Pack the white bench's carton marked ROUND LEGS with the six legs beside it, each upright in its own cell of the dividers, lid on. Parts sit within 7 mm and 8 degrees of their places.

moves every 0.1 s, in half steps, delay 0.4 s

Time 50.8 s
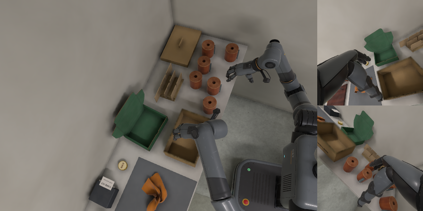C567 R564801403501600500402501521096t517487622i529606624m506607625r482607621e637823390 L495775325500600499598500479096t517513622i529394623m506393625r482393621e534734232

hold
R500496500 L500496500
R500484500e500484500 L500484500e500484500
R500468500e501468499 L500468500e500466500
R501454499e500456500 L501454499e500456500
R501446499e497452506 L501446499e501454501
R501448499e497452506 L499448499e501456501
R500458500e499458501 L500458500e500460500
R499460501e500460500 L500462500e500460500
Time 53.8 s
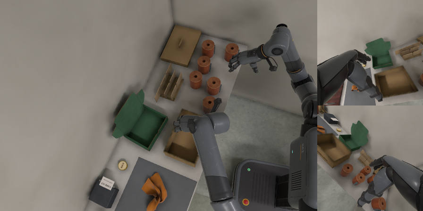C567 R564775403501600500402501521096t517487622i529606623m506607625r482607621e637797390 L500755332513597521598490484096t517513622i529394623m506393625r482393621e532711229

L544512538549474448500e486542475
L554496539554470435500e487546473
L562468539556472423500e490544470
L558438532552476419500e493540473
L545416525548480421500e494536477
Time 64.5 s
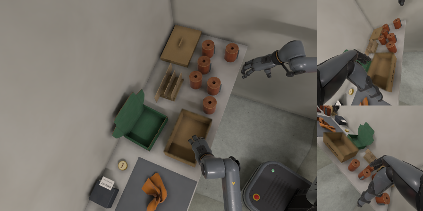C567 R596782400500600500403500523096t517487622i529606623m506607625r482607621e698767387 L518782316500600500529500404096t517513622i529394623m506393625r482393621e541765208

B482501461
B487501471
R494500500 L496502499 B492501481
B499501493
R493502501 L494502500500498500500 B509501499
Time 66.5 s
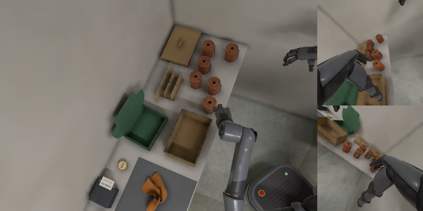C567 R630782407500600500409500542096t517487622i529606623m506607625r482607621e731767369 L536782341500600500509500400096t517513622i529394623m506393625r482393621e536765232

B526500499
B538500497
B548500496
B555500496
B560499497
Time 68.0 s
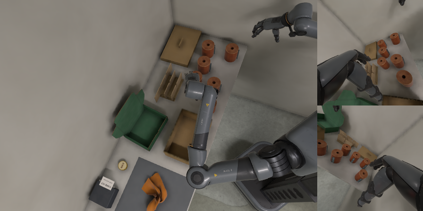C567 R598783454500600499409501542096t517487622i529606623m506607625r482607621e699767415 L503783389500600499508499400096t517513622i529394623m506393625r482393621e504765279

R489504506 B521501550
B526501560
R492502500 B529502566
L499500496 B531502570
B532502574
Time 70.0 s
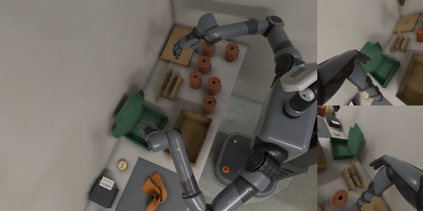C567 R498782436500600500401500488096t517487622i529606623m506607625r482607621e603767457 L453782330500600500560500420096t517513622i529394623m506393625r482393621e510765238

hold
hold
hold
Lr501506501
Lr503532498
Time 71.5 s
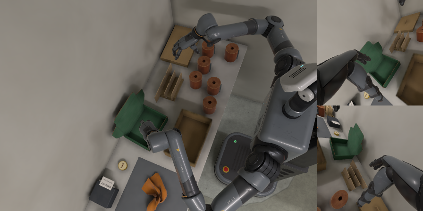C567 R497782436500600500401500488096t517487622i529606623m506607625r482607621e603767457 L452782330500600500560500420096t517513622i529394623m506393625r487460567e510765238

Rr504445454
Rr502469451
Rr500492472
Rr500498491
Rr500500495
R499506499500502500500t500505501i500496501m500495500 L501500501501500499500t500495501i500504501m500505500
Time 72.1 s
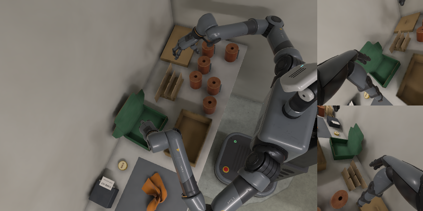C567 R497782436500600500401500488096t517487622i529606623m506607625r487543588e603767457 L452782330500600500560500420096t517513622i529394623m506393625r487460567e510765238

R493522499500506500500t500510502i499490501m500489500 L501502504507498496500t500490502i499510501m500511500
R487544499499512501500t500513502i499489501m500488500 L503506508513496490500t500487502i499511501m500512500
R480570497500518503500t500512501i499488500m500488500 L506508514520494486500t500488501i499512500m500512500
R473590496500524503500i499489500m500488500 L507510518525492483500i499511500m500512500
R470602493500526503500i499489500m500488500 L509512520528492480500i499511500m500512500
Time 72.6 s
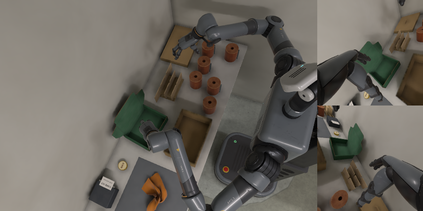C567 R497783435500600500401500489096t517489622i529603624m506604625r487540567e603768457 L453782330501600501560500420096t517511622i529397624m506396625r487460567e510766238

R470606493500528503500i499488500m500488500 L509514520530492479500i499512500m500512500
R470608493500528503500t500502498i499488500m500488500 L509514520532490479500t500498498i499512500m500512500
R469604494500528503500t500508499i499488500m500488500 L509514520532490479500t500492499i499512500m500512500
R472598494499526504500t500510500i499490500m500489500 L510514521530492479500t500490500i499510500m500511500
R476584496500522503500t500511500i499494500m500495500 L509514523530492479500t500489500i499506500m500505500
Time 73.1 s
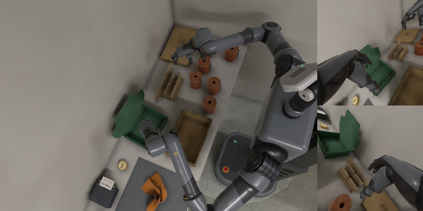C567 R491805434498600500400498508064t517504625i527584625m506585625r487540567e601779453 L455784335515596522566507425064t517496625i527416625m506415625r487460567e513773238

R483560497500516503500t500511500i500496500m500496500 L509514523531490480500t500488500i500503500m500504500
R490536499500510503500t500511500 L510514521530490479500t500489500
R497516497t500502500i500498500m500497500 L511516520530492479500t500498500i500502500m500503500
R500504500t501511498i499494498m500493498r500500498 L510516521531490480500t501490498i499507498m500506498r500500498
Rt500503500i500501500m500501500r500499500 L511516523531490480500t500496500i500501500m500499500r500500501
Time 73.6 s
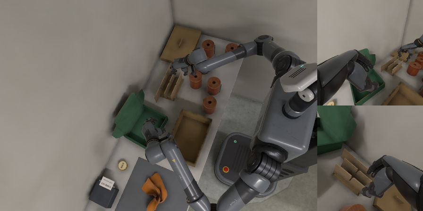C567 R483830433496600500405497531039t517515624i526569625m506570625r487540567e596792444 L458788342530581550574513434038t517485624i526431625m506430625r487460567e519784239

Rt500507499i500498499m500499499r500500499 L511516523530492479500t500492499i500502499m500502499r500500499
Rt499500501i500503501m500504501r500500501 L510516524530492479500t499500501i500496501m500497501r500500501
L510516524530490479500
L511516523530490479500
Ri500501500 L511516523532492479500t500501500
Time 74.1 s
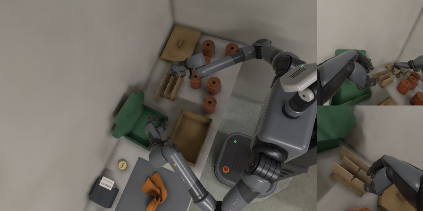C567 R482833433495600500406495534024t518526623i525566624m506566624r487540566e596794443 L461791349538556573583515446023t518474623i525435624m506434624r487460566e527796242

L511516523531492480500
L511518523528490480500
L511516523528490480500
L511514520525492483500
L509510514517496489500
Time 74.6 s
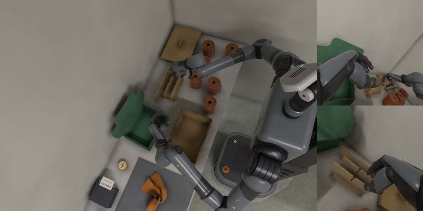C567 R482833433495600500406495534026t517526624i525568625m506568625r487540567e596794443 L464795356540525588589511457026t517474624i525432625m506432625r487460567e537807249

L504506507510498493500
L500502503
hold
hold
hold
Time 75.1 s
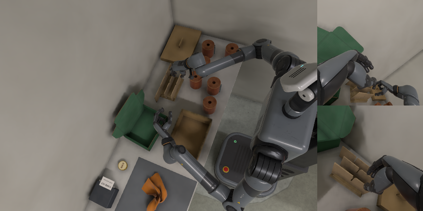C567 R482833433495600500406495534026t517526624i525568625m506568625r487540567e596793443 L467798361535500594593506465026t517474624i525432625m506432625r487460567e544813255

hold
R501510499
R501522499
R500534500
R500540500500502500500
R501540499
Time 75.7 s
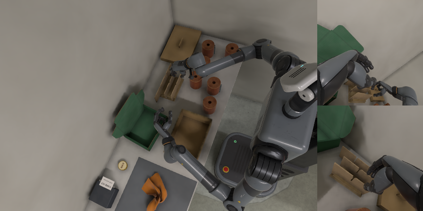C567 R482834433495600500406495534026t517526624i525568625m506568625r487540567e596794443 L467798361535498594594506465026t517474624i525432625m506432625r487460567e544814255

R501534499
R500530500
R500524500
R500518500
R500512500
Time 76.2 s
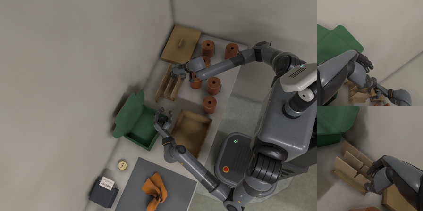C567 R483844433495600500406496535026t517526624i525568625m506568625r487540567e597797441 L467798361535498594594506465026t517474624i525432625m506432625r487460567e544814255

R500506500
hold
L501500501
hold
Rt500504500i500497500m500497500
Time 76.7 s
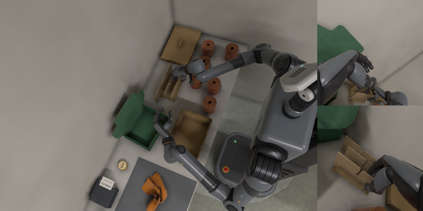C567 R482848432495600500406495535026t517526624i525568625m506568625r487540567e597798439 L467798361535498594594506465026t517474624i525432625m506432625r487460567e544814255

Rt500507500i500495500m500495500
Rm500495500
Rt500506500i500495500m500495500
Rt500505500i500495500m500495500
Rt500505500i500495500m500495500
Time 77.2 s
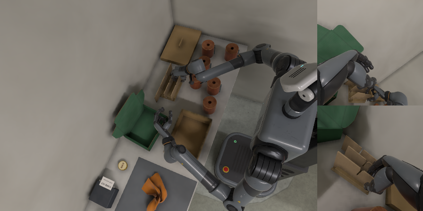C567 R482848433495600500406495535020t517529624i525565625m506566625r487540567e597798439 L467798362535498594594506465026t517474624i525432625m506432625r487460567e544814255

Rt500506500i499495500m500495500
Rt500506500i499495500m500495500
Rt500505500i499494500m500495500
Rt500501499i500499499m500494499
Rt502514495i499493497m500494497r500500499
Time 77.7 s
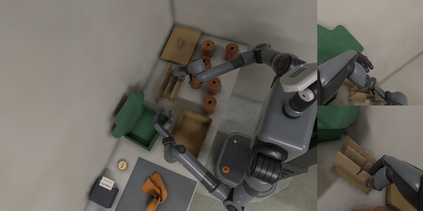C567 R482848433495600500406495535005t517537624i524558625m506558625r487540567e597798439 L467798362535498594594506465026t517474624i525432625m506432625r487460567e544814255

R500502500t504528487i499488494m500490493r500500497
Rt505537481i499483493m500486491
Rt505535481i499483492r500500497
Rt505533482r500500497
Rt506533483r500500497
